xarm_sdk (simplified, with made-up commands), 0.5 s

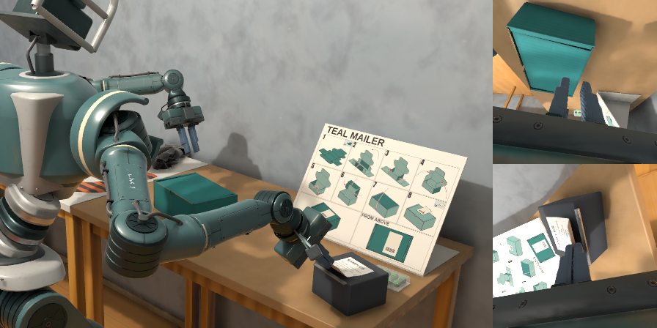R 317 -543 107, 68 -18 -71, -68 21 -71, 0. L 544 83 165, -12 -50 -86, 97 -24 1, 18. Base. Camera -687 -1159 684, 73 61 -31, 65 -76 4
right.set_servo_cartesian([316.9, -542.7, 107.2, -135.1, 1.3, -106.4])
right.set_gripper_position(3)
left.set_servo_cartesian([544.2, 82.7, 165.4, 179.2, 31.1, 75.4])
left.set_gripper_position(138)
base.move(0.0, 0.0, 0.0)

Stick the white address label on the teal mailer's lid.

right.set_servo_cartesian([343.7, -547.4, 192.7, -135.0, 1.2, -106.5])
right.set_gripper_position(0)
left.set_servo_cartesian([544.0, 82.7, 165.9, 179.2, 31.1, 75.4])
base.move(-0.1, 0.1, 0.0)
